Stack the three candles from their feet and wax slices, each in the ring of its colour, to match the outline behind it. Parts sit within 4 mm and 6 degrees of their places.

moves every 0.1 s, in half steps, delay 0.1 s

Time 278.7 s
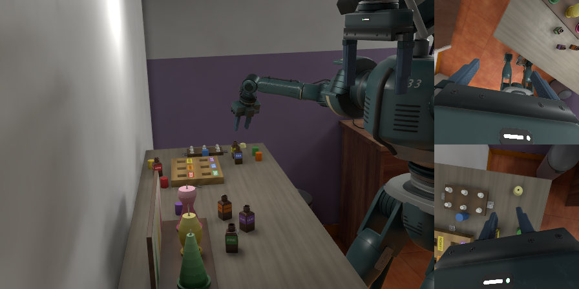C516 R516614709479590538588500548041e597574659 L567534445500600500456500590110e633507421

R510542585505506504500e473506498
R507560558504504502500e475512497
R500560530
R497546510
R497526500
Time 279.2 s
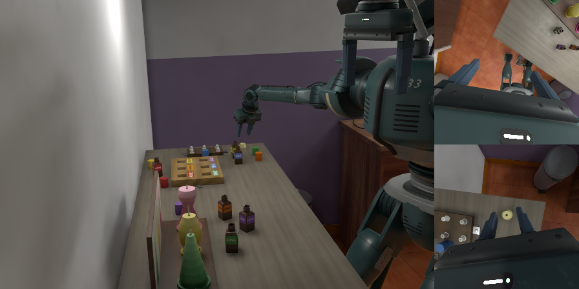C516 R518626726479589541589500545041e591575659 L567534445500600500456500590110e633507421

hold
hold
hold
R496516498500502500497
R492534499
R492542499500500500497
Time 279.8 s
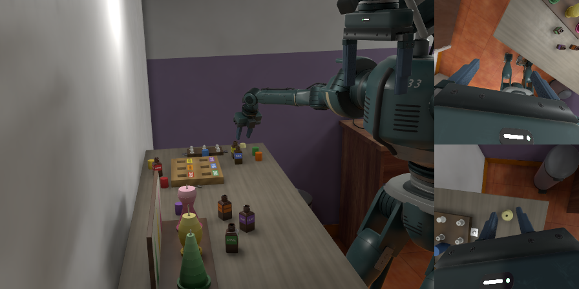C516 R518630726479588542590500544038e590576658 L567534445500600500456500590110e633506421

R496540498
R500526500
R500512500
hold
R500502500500500500497
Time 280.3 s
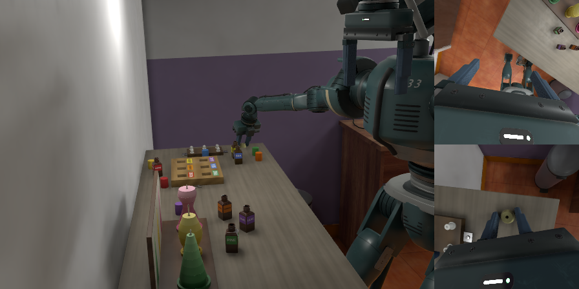C516 R517638726479588542590500544035e588578657 L567534445500600500456500590110e633506421

hold
R500504500500500500497
hold
hold
hold
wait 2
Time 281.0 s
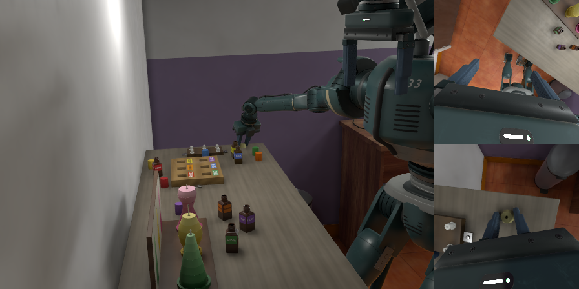C516 R517638726479588542590500544030e588578657 L567534445500600500456500590110e633506421

R500484500
R499462498
R495432491e516482505
R496416478500498500500e522484506
R491424449500494500500e531490504
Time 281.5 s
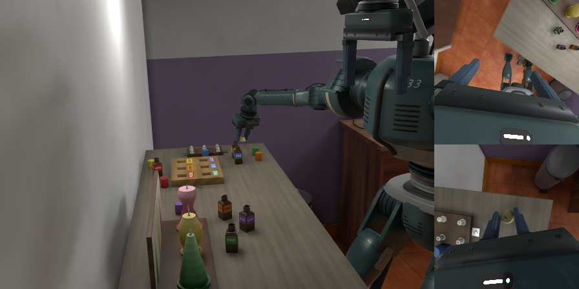C516 R516627724479588542590500545030e590576658 L567534445500600500456500590110e633507421

R488448419500492500500e537498502
R482468398500492500500e534504499
R481484391499492498500e526506498
R480492386499490498500e516506498
R482494385499490498500e512504499
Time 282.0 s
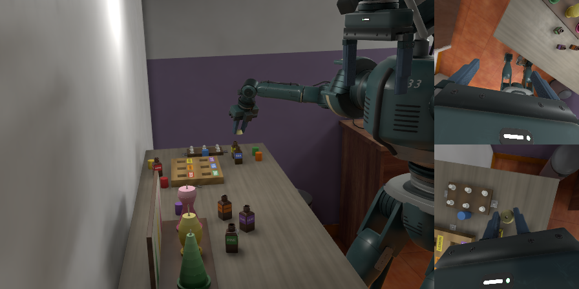C516 R512616701476588541586500551030e598575659 L567534445500600500456500590110e633507421

R482492385499490498500e500500500
R482492385499490498500e493498501
R479492385500490500500e486498501
R479492385500490500500e476498501
R479492385499488498500e467492503
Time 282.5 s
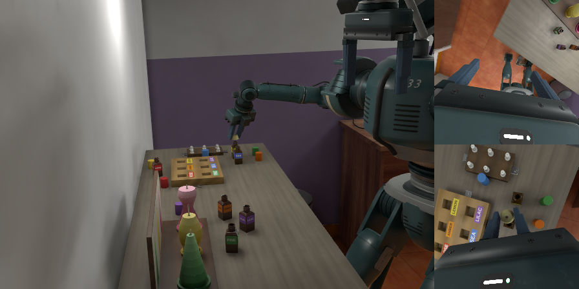C516 R507614671472588539581500558030e598575659 L567534445500600500456500590110e633506421

R479490385497488500500e457486503
R479490385497490500500e448484502
R482490388499490498500e439480499
R482490388500490500500e431474495
R482490388500490500500e423466491
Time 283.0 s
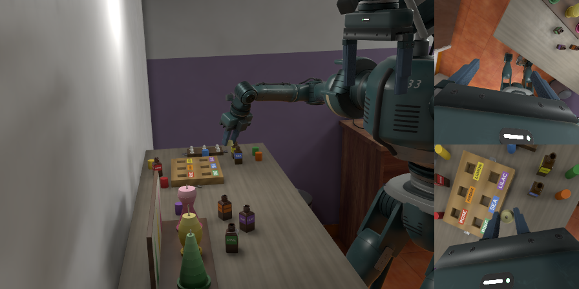C516 R502611640469588535575500566030e586571659 L567534445500600500456500590110e633507421

R479488387500490500500e412458484
R479488387500490500500e407446478
R480488389500490500500
R482490388499490498500
R480490386497490500500
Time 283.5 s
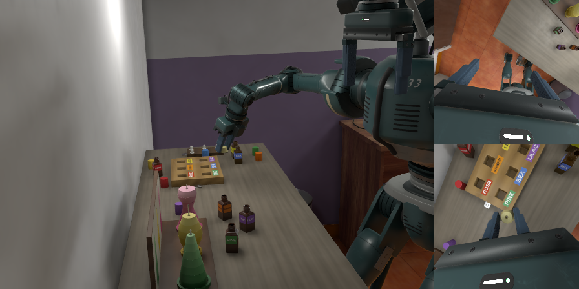C516 R497608610466588533569499573030e562559654 L567534445500600500456500590110e633506421

R480490386498490501500
R480488386500490500500
R480488386500490500500
R480488386498490501500
R480490386498490501500
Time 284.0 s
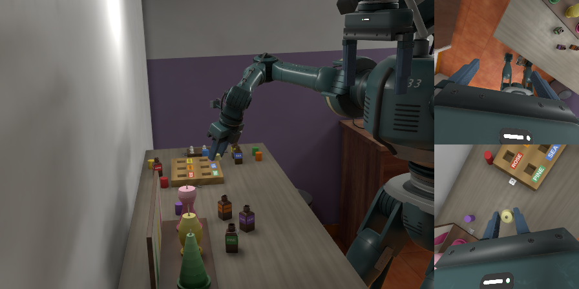C516 R492606579463588530562500579030e537545636 L567534445500600500456500590110e633506421

R479490387500490500500
R480488386500488500500
R482488388498488501500e463480403
R482490388497490500500e470482399
R479488387500490500500
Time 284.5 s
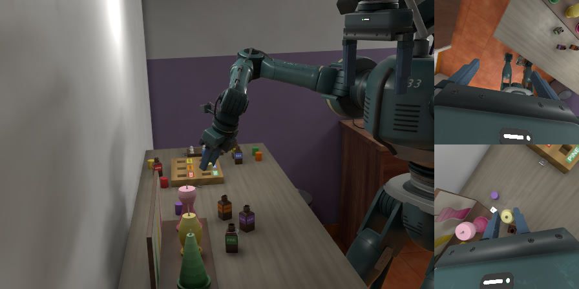C516 R487603549460588526554500584030e523538610 L567534445500600500456500590110e633506421

R480488386500490500500
R482490388498490501500
R482490388498490501500
R482490388500490500500
R482490388500490500500e512504395
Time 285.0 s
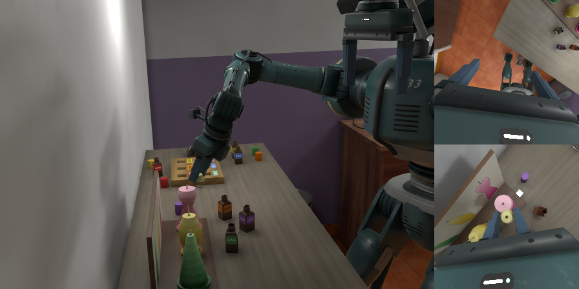C516 R482600518459588522547500589030e518537582 L567534445500600500456500590110e633506421

R481494391498490501500e519508397
R482496398498492501500e525516402
R486500420498494501500e525516418
R490502447e520514444
R493500475
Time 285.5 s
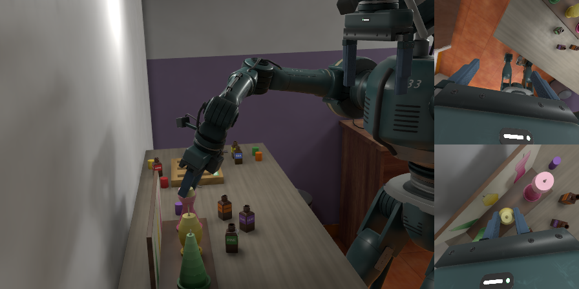C516 R478599493457588519540500591030e523541555 L567534445500600500456500590110e633507421

hold
hold
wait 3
R498500501
hold
hold
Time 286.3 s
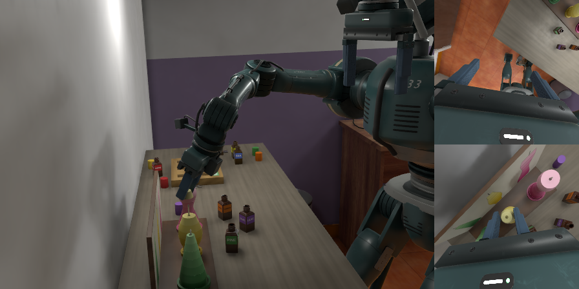C516 R477599491457588519540500592030e525542551 L567534445500600500456500590110e633507421

hold
R501512502
R502524503
R501534504
R500536500
R500534500
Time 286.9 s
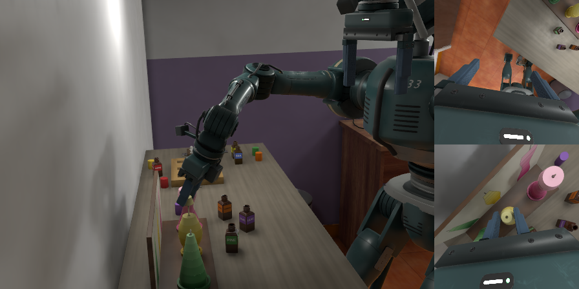C516 R477604491457588519540500592030e524544552 L567534445500600500456500590110e633507421

R500528500
R500516500
R500508500500500500509
hold
hold
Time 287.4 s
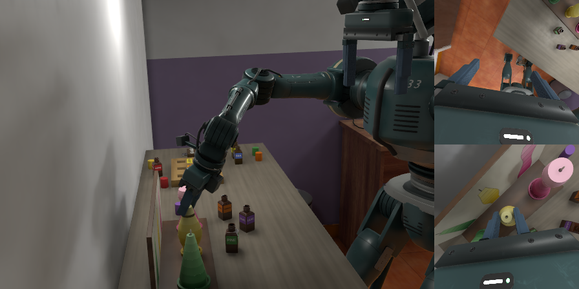C516 R477609491457588519540500592030e524547552 L567534445500600500456500590110e633507421

hold
hold
hold
hold
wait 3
R515492493
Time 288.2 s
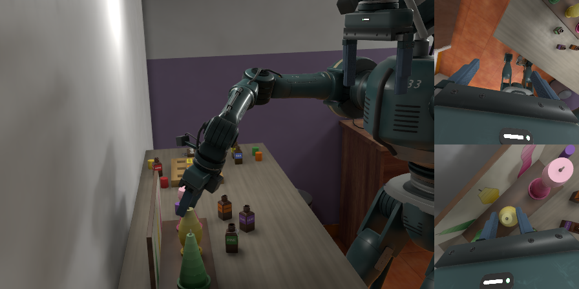C516 R477609491457588519540500592039e524547552 L567534445500600500456500590110e633507421

R530484487500500500540
R554472476500500500540
R574462468500500500540e512470483
R585456462500500500540e517466477
R586456461502500499540e522470470
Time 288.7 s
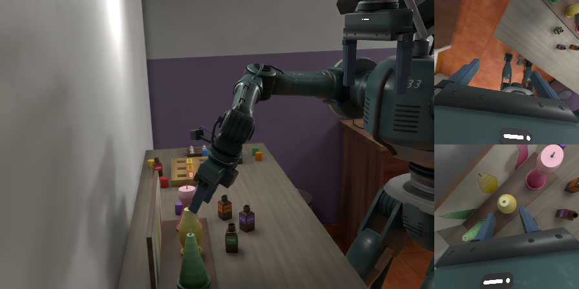C516 R488604487457588519540500592056e525543550 L567534445500600500456500590110e633507421

R585460462502500499535e525472470
R582462465
R563470474
R542480483
R518492491
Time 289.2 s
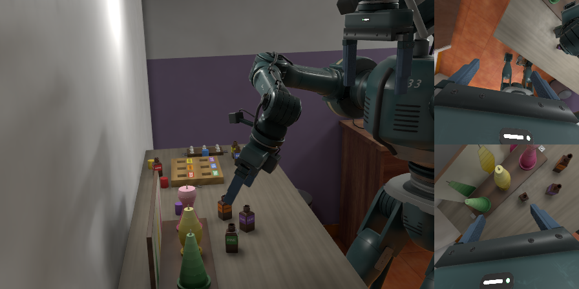C516 R509593477457588519540500592101e531536542 L567534445500600500456500590110e633507421

hold
R500500500
hold
hold
hold
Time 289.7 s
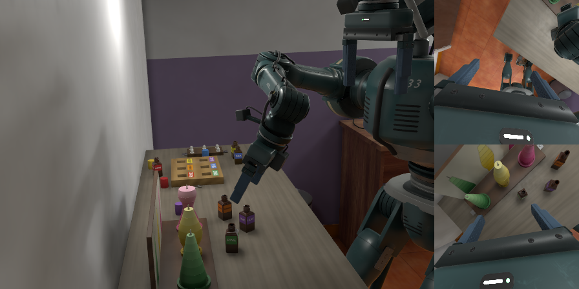C516 R512592476457588519540500592100e532536541 L567534445500600500456500590110e633506421

hold
hold
hold
hold
hold
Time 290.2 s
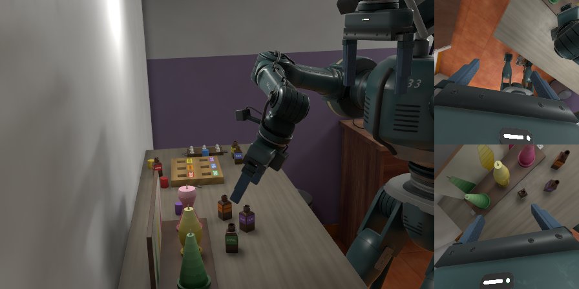C516 R512592476457588519540500592100e532536541 L567534445500600500456500590110e633506421

done
